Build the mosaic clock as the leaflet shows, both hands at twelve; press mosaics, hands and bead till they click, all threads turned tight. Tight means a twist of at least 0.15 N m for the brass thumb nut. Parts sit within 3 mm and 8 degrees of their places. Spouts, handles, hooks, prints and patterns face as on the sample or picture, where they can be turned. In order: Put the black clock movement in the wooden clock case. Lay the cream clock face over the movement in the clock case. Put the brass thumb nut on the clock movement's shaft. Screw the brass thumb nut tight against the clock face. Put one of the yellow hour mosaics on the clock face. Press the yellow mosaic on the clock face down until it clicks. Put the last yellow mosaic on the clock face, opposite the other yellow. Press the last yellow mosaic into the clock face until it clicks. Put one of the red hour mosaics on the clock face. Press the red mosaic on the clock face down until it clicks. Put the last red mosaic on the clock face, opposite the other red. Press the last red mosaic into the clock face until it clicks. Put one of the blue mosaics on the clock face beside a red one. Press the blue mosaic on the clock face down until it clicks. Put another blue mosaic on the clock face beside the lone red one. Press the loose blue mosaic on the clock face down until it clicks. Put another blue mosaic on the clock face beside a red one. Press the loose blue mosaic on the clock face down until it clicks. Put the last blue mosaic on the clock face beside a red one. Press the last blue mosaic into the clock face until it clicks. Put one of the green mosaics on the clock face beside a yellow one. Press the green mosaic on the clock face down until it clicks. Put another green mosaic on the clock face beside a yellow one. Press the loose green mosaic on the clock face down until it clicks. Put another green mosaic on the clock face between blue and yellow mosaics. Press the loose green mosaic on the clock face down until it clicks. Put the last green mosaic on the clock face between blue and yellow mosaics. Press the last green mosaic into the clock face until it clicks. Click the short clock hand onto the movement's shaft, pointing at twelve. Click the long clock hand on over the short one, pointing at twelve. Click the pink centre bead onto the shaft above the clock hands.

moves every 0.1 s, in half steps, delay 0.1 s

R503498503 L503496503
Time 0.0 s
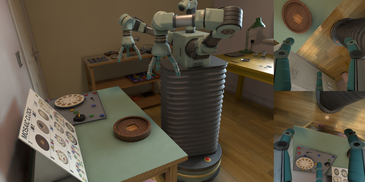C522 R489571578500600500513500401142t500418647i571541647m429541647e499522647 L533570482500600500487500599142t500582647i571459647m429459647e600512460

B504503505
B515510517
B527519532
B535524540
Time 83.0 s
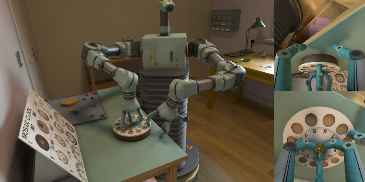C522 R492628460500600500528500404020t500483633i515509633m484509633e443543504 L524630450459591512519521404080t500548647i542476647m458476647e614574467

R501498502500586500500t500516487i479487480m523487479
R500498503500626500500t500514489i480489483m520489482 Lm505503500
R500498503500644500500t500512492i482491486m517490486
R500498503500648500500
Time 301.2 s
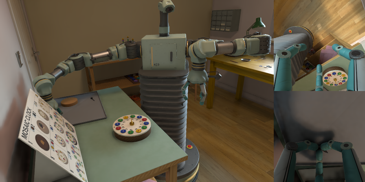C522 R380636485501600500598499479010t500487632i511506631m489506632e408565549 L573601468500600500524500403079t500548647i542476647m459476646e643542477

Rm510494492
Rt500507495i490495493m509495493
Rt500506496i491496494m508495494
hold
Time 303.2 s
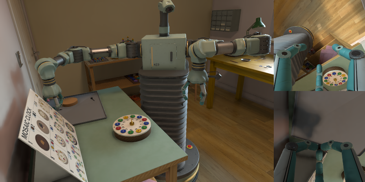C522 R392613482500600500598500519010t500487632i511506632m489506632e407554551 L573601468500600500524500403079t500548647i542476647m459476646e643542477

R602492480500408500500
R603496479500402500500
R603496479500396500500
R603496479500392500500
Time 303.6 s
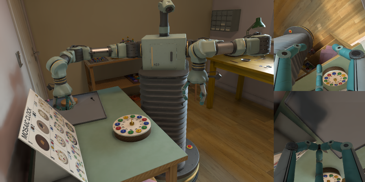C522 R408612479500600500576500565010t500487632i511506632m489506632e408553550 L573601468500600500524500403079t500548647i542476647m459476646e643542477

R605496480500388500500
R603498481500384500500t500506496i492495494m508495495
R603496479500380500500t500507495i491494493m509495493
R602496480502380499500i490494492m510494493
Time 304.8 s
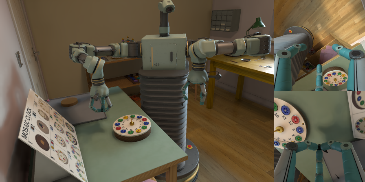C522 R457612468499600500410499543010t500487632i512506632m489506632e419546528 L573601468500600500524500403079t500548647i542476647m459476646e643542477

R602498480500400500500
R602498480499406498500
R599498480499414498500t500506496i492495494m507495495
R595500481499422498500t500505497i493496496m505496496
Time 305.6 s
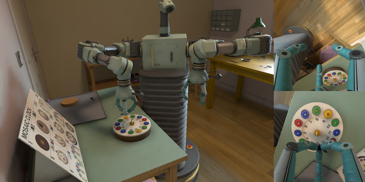C522 R488613461499600500412499452010t500487632i511506632m489506632e437542510 L573601468500600500524500403079t500548647i542476647m459476646e643542477

R526522496500474500500
R513518499500484500500
R504514502
hold
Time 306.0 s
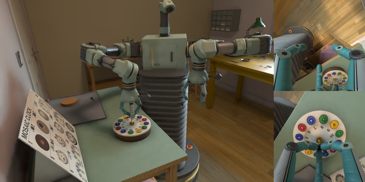C522 R493617460500600500421499439010t500487632i511506632m489506632e441544506 L573601468500600500524500403079t500548647i542476647m459476646e643542477

hold
hold
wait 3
R495498504
hold
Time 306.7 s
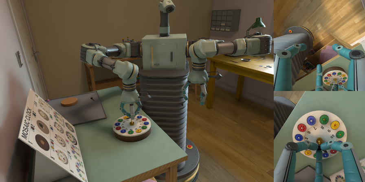C522 R493618460500600500421500439010t500487632i511506632m489506632e441544506 L573601468500600500524500403079t500548647i542476647m459476646e643542477

hold
hold
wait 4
R498500501500496500500
R498502501
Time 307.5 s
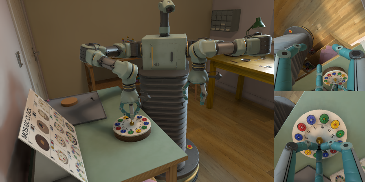C522 R492618460500600500421500439010t500487632i511506632m489506632e441544506 L573601468500600500524500403079t500548647i542476647m459476646e643542477

R497506503500494500500
R497510503500494500500
R497512503
R498514501
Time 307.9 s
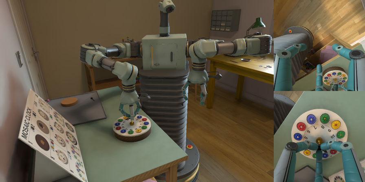C522 R492619460500600500423500436010t500487632i511506632m489506632e441545506 L573601468500600500524500403079t500548647i542476647m459476646e643542477

R500512503
R500508503
R500504503
hold
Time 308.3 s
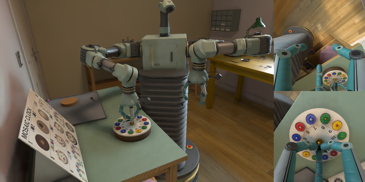C522 R492621460500600500424500436010t500487632i511506632m489506632e441546506 L573601468500600500524500403079t500548647i542476647m459476646e643542477

hold
hold
R500502503
R500508503
R500516503
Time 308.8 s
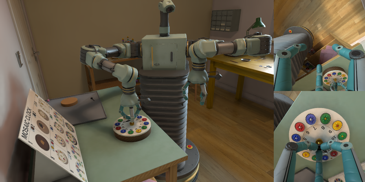C522 R492622460500600500424500436010t500487632i511506632m489506632e441547506 L573601468500600500524500403079t500548647i542476647m459476646e643542477

R500522503
R500526503
R500528503
R500532503t500506496i493495495m507496496
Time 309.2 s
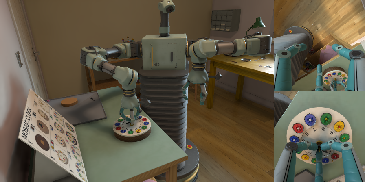C522 R492625460500600500424499436010t500487632i511506631m489506631e441548506 L573601468500600500524500403079t500548647i542476647m459476646e643542477

R500536503t500508494i490493493m511494493
R498538501t500511493i485491489m516491489
R498538501t500514491i480489485m520489485
R497538503t500517489i478488481m523487482
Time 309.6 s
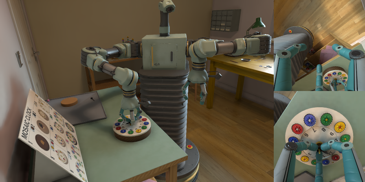C522 R492626460500600499423499436011t500487630i512506630m488506629e441550505 L574601468500600500524500403079t500548647i542476647m459476646e643542477

R497532503i477487480m523487481
R497518503m524487481
R497502503t500514492i481490486m519489487
R497498503t500505497i493496496m507496496
R498496501t500499500i500501500m500500499
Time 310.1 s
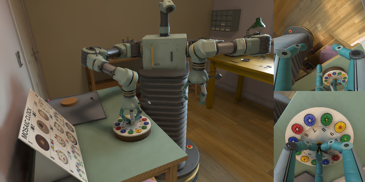C522 R492626460500600499424499436011t500487630i512506630m488506630e441550505 L574601468500600500524500403079t500548647i542476647m459476646e643542477

R498496504t500498499i502501499m499501499
R498492504t500497500i503502500m497502500
Rt500497500
R500494503i502502501
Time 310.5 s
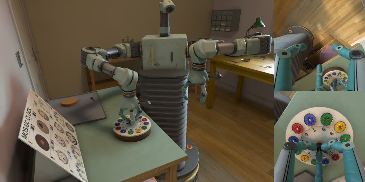C522 R492626460500600500424500435014t500485630i513507630m487507629e441549505 L573601468500600500524500403079t500548647i542476647m459476646e643542477

Rt500497501i503502501m498502501
Rt500497502i503502502m497502502
Rt500497502i503502502
Rm498502502
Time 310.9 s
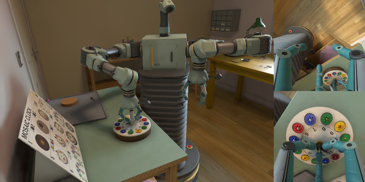C522 R492625460500600500424500436021t500481631i516509631m484509630e441549506 L573601468500600500524500403079t500548647i542476647m459476646e643542477

R500494503
R500488503m499501501
R500470503
R500444503t500499500
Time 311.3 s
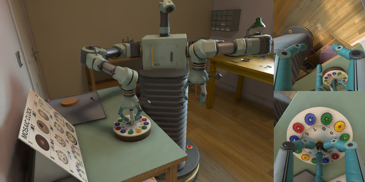C522 R492624460499600500424500436025t500480632i518510632m482511632e441548506 L573601468500600500524500403079t500548647i542476647m459476646e643542477

R487428522499502498500
R462428554500504500500
R434446592500506500500
R412470622500510500500
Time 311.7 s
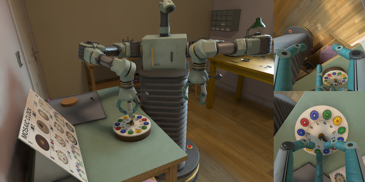C522 R489614464500600500423499436026t500479632i518510632m482511632e438542509 L574601467500600500524500403079t500548647i542476647m459476646e643542477

R397488635500514500500
R389498637502518499500
R380500627502520499500
R368500613502522499500
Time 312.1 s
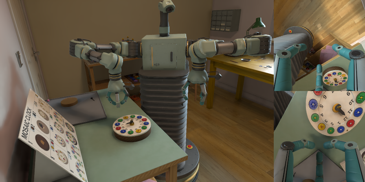C522 R472612485500600499418500443026t500479632i518510632m482511632e421540527 L573601468500600500524500403079t500548647i542476647m459476646e643542477

R360500604501524502500
R357500601501526502500
R360502604501526502500
R364502608501528502500
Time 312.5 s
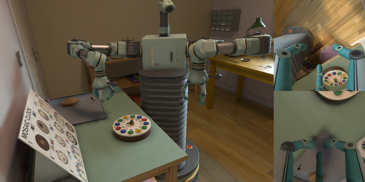C522 R449612502500600499411500454026t500479632i518510632m482511632e407544554 L573601468500600500524500403079t500548647i542476647m459476646e643542477

R372500618501528502500
R382500627501528502500
R404500640501526502500
R431500656501526502500
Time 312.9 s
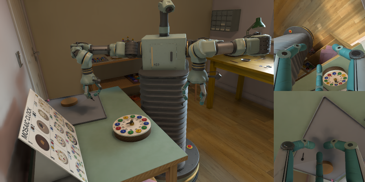C522 R428613521500600499405500469026t500479632i518510632m482511632e403553583 L573601468500600500524500403079t500548647i542476647m459476646e643542477

R453500666501524502500
R467498672501522502500e564580670
R475514660501520502500e575566655
R481544636501518502500e578556631
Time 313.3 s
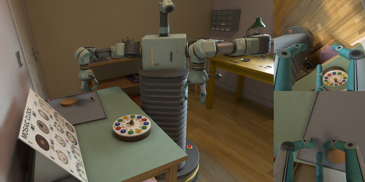C522 R420613547500600499402500481026t500479632i518510632m482511632e409567612 L573601468500600500524500403079t500548647i542476647m459476646e643542477

R486572597501516502500e567548598
R492588555501512502500e546540556
R497578524501508502500e525534523
R501554507
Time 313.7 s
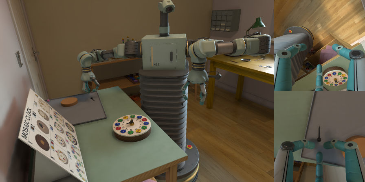C522 R417625562500600499401500490026t500479632i518510632m482511632e421576631 L573601468500600500524500403079t500548647i542476647m459476646e643542477

R501530502
hold
R501502502
hold
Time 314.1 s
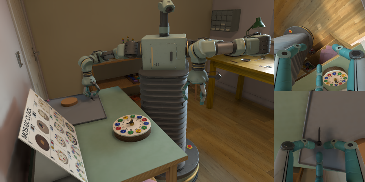C522 R417631562500600500400500491026t500479632i518510632m482511632e423579632 L573601468500600500524500403079t500548647i542476647m459476646e643542477

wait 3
R504496502
R506496500
hold
R503498500
hold
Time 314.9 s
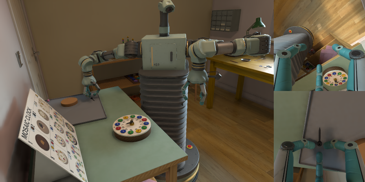C522 R418631562500600500400500491026t500479632i518510632m482511632e423579632 L573601468500600500524500403079t500548647i542476647m459476646e643542477

hold
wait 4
R500502503
R498508504
R500518506
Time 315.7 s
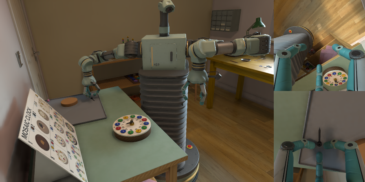C522 R417631562500600500400500491026t500479632i518510632m482511632e422579632 L573601468500600500524500403079t500548647i542476647m459476646e643542477

R500524506
R500524503e498494501
R500518503e497490500
R501508502500500500500
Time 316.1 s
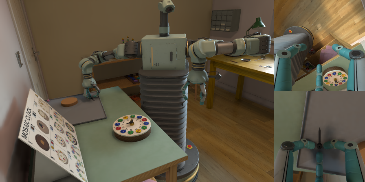C522 R417635563500600500400500491026t500479632i518510632m482511632e423580633 L573601468500600500524500403079t500548647i542476647m459476646e643542477

hold
hold
Rt500504500i497498500m503498500
Rt500505500i496498500m504497500
hold
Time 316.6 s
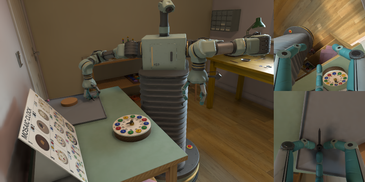C522 R417636563500600500400500491025t500480632i517510632m483510632e423579633 L573601468500600500524500403079t500548647i542476647m459476646e643542477

Rt500504500i496498500m504497500
Ri496498500m504498500
Rt500503500i496498500
Rt500502498i496497497m504498497
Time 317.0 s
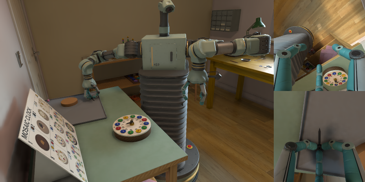C522 R417636563500600500400500491014t500485632i513508632m487507632e423579633 L573601468500600500524500403079t500548647i542476647m459476646e643542477

Rt500509494i488492490m513493490
Rt500514489i481489482m520489482
Rt500514490i482489483m518490484
Rt500513491i483490485m517490486
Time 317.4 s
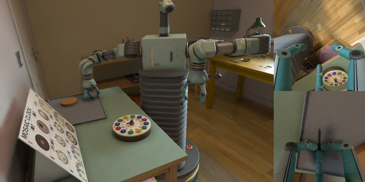C522 R417636563500600500400500491010t500486631i511507632m490506631e423579633 L573601468500600500524500403079t500548647i542476647m459476646e643542477

Rt500509494i487492490m513492490
Rt500507495i489494492m510494492
Ri490494492m509494493
Rt500506496i491494493
R501494502i491495493m508495494
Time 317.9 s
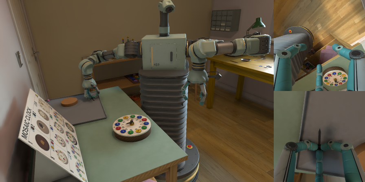C522 R417636563500600500400500491010t500486632i511507632m490506632e423579633 L573601468500600500524500403079t500548647i542476647m459476646e643542477

R501490502
R501474502
R503450500
R505424488500504500500e479472479
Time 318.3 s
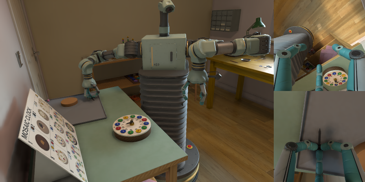C522 R417635563500600500400500491010t500486632i511507632m490506632e423578633 L573601468500600500524500403079t500548647i542476647m459476646e643542477

R508400467500510500500e462468454
R515400432500520500500e442466421
R521416394500528500500e424460380
R530444365500538500500e419448350
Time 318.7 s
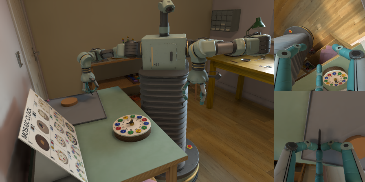C522 R418621558500600500400500496010t500486632i511507632m490506632e418573628 L573601468500600500524500403079t500548647i542476647m459476646e643542477

R537470348500546500500e426434333
R547486344500556500500
R560492350500562500500t500507495i490494492m509494493
R579496359500568500500t500508495i489493491m511493492
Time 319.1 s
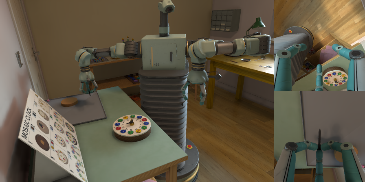C522 R423615535500600500402500519010t500486632i511507632m490506632e406564603 L573601468500600500524500403079t500548647i542476647m459476646e643542477

R598496369497572500500t500509494i488493490m511493491
R616498380497574500500
R626500389497576500500e525442322
R634500398499578498500e539458323
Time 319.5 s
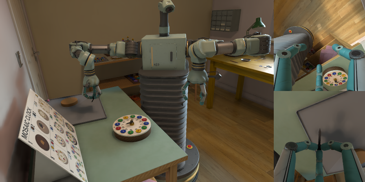C522 R436614513499600501416499555010t500487632i511507632m489506632e403549574 L573601468500600500524500403079t500548647i542476647m459476646e643542477

R638500403499578498500e550468329
R640498404499576498500
R636498403497574500500
R629498395497570500500
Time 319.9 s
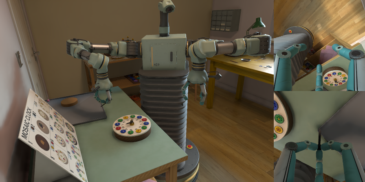C522 R458615496499600501446499584010t500487632i511507632m489506632e411542545 L573601468500600500524500403079t500548647i542476647m459476646e643542477

R621498386499564498500
R611498381499558498500
R600500381499550498500t500507495i490494492m509494493
R585502391497542500500t500508494i489493491m510494492
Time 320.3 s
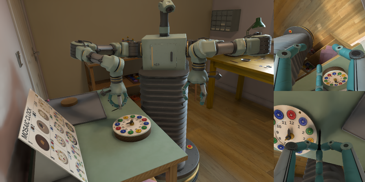C522 R478615478499600501481499598010t500487632i511507632m489506632e425543521 L573601468500600500524500403079t500548647i542476647m459476646e643542477

R570508410497532500500m511493492
R548510437497522500500i488493490
R528514465
R511510485t500506496i492495494m507496495
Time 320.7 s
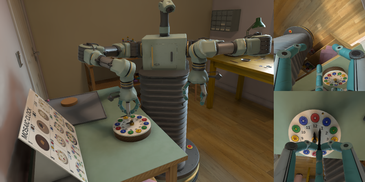C522 R491616462499600501501499600010t500486632i511507632m489506632e439545508 L574601468500600500524500403079t500548647i542476647m459476646e643542477

hold
hold
hold
hold
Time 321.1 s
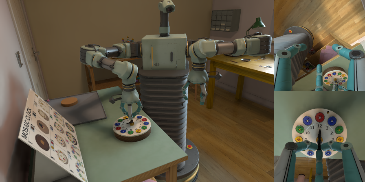C522 R492618460500600500503500600010t500486632i511507632m489506632e441546506 L573601468500600500524500403079t500548647i542476647m459476646e643542477

hold
hold
R498498504
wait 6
R498500501500498500500
R500502503500496500500
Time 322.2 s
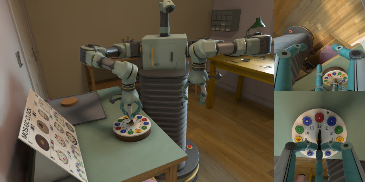C522 R492618460500600500503500600010t500486632i511507632m489506632e440546506 L573601468500600500524500403079t500548647i542476647m459476646e643542477

R500506503
R500510503500496500500
R500512503
R500512503
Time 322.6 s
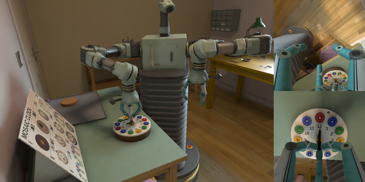C522 R492619460500600500501500600010t500486632i511507632m489506632e440547506 L573601468500600500524500403079t500548647i542476647m459476646e643542477

R500510503
R500508503
hold
hold
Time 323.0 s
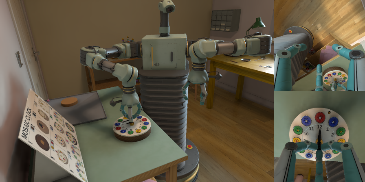C522 R492621460500600500501500600010t500486632i511507632m489506632e440548506 L573601468500600500524500403079t500548647i542476647m459476646e643542477

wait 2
R498502501
R498504501
R498506501
R500504503t500504497i494496495m505497497
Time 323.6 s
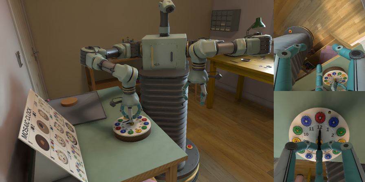C522 R492622460500600500501500600010t500486632i511507632m489506632e440549506 L573601468500600500524500403079t500548647i542476647m459476646e643542477

R500502503t500501499i498498499m502499499
Rt500499500i501500500m499500500
Rt500498500i502501500m498501500
Rt500497500i502502500m498501500
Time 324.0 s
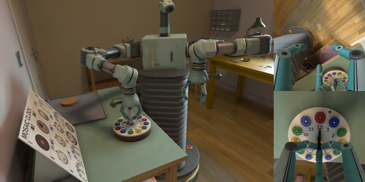C522 R492623460500600500501500600011t500486632i511507632m489506632e440549506 L573601468500600500524500403079t500548647i542476647m459476646e643542477

Rt500498500i502501500
Rm499501500
R500494503m498501500
R500492503t500504501i497498501m503499501
hold
